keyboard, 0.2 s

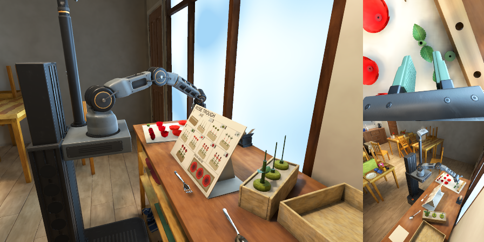R 117 392 1422, 0 87 50, 100 0 -1, 31. Base. Camera 500, 0 28 96, 100 0 0

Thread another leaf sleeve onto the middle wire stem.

-
